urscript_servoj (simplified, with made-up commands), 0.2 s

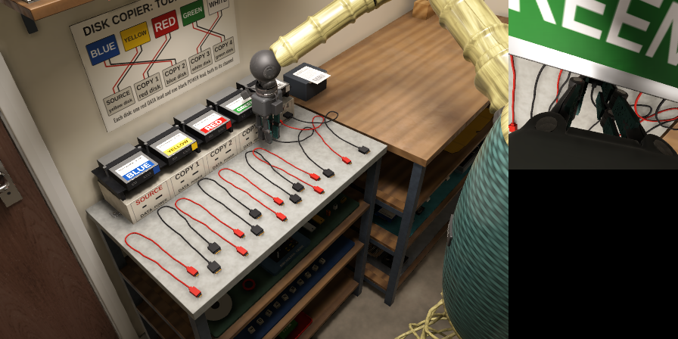R joints 127 56 36 106 -76 -63 61, 709 -405 52, 1 0 -100, -41 -91 -1, 23. Torso joints 579. Camera 310 626 861, 31 -69 -65, -93 -35 -7
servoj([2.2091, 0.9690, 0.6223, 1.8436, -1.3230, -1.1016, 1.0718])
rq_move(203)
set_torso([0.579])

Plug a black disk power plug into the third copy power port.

servoj([2.2071, 0.9672, 0.6221, 1.8401, -1.3228, -1.0994, 1.0686])
rq_move(255)
